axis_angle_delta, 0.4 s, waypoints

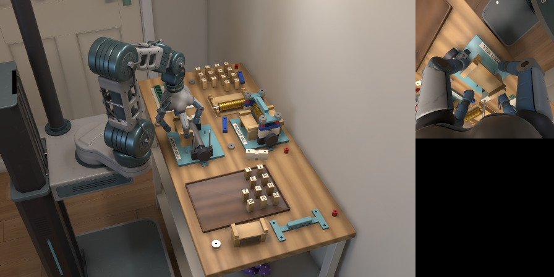R 351 23 118, 10 0 -99, 0 100 0, 96, tips 0 -56 157, 50 0 157, 0 58 158, -48 0 157. Base. Camera 73 -1135 1141, 23 70 -68, 95 -31 0

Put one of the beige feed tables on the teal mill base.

position: 0.2 -0.1 -3.0; rotation: 0.71 -0.66 -0.24 0.1; gripper: 8.1; thumb: 0.0 0.3 0.0; index: 0.3 0.0 0.0; middle: 0.0 -0.5 0.0; ring: -0.3 0.0 0.0
base: 0.0 0.0 0.0
